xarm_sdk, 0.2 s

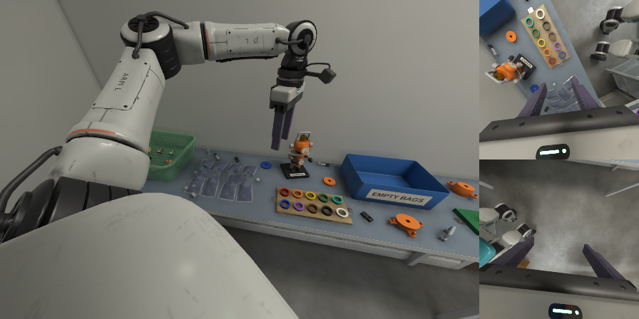R 450 -321 289, 0 1 -100, 63 -77 0, 128. L 494 338 263, 0 -1 -100, -94 -33 0, 65. Base. Head 52 38. Camera 123 68 526, 48 63 -61, 79 -61 0
right.set_servo_cartesian([450.2, -320.7, 288.5, -179.8, -0.2, 39.3])
right.set_gripper_position(850)
left.set_servo_cartesian([494.2, 338.3, 263.1, 179.9, -0.4, -70.4])
left.set_gripper_position(432)
base.move(0.0, 0.0, 0.0)
head.move(52.4, 37.6)

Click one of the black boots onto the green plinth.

right.set_servo_cartesian([450.3, -320.5, 288.4, -179.8, -0.2, 39.3])
left.set_servo_cartesian([499.2, 381.3, 230.1, 179.9, -1.5, -53.9])
left.set_gripper_position(373)
